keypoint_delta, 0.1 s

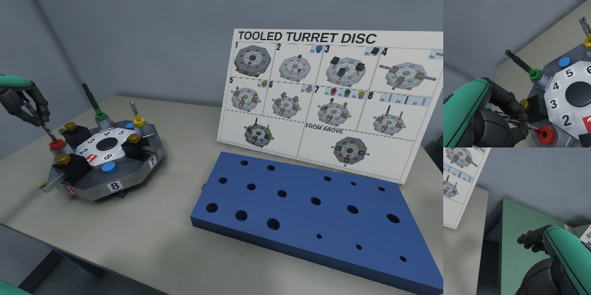R 473 82 86, -1 100 0, 67 0 74, 96, tips 15 -12 123, 21 106 124, 4 106 125, -13 107 122, -28 104 102. L -458 220 395, -10 99 12, -6 11 -99, 2, tips 16 -37 124, 24 -53 125, 7 -56 125, -10 -41 60, -22 -40 55. Base. Head 17 32. Camera 388, -3 64 77, 100 4 0

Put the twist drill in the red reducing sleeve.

R500500500 L500506500500500505500501496t500496499i500500500m500504498r500500500l500501500 B500500500
